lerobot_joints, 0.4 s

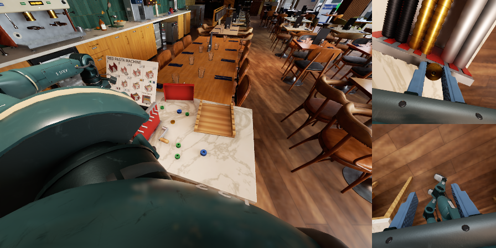R joints 75 107 -68 131 -81 95 -100, 256 -425 253, -3 0 -100, -82 -57 3, 59. L joints 89 123 -95 84 -88 84 91, 121 701 178, 1 -1 -100, -76 -64 0, 27. Torso joints 488. Base. Head 48 46. Camera 83 60 567, 46 52 -72, 75 -66 0
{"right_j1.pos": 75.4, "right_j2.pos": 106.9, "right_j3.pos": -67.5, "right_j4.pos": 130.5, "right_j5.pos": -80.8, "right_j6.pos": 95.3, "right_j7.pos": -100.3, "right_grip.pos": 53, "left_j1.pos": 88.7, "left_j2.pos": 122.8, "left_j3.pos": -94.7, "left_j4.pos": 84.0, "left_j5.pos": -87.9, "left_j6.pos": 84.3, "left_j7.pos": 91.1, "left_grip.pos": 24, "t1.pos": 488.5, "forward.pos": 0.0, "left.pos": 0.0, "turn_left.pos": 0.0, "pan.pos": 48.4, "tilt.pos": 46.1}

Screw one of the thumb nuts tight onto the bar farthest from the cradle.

{"right_j1.pos": 75.4, "right_j2.pos": 106.9, "right_j3.pos": -67.5, "right_j4.pos": 130.6, "right_j5.pos": -80.8, "right_j6.pos": 95.3, "right_j7.pos": -100.1, "right_grip.pos": 53, "left_j1.pos": 88.8, "left_j2.pos": 123.1, "left_j3.pos": -94.7, "left_j4.pos": 84.0, "left_j5.pos": -87.9, "left_j6.pos": 83.8, "left_j7.pos": 37.1, "left_grip.pos": 19, "t1.pos": 488.4, "forward.pos": 0.0, "left.pos": 0.0, "turn_left.pos": 0.0, "pan.pos": 48.2, "tilt.pos": 46.1}
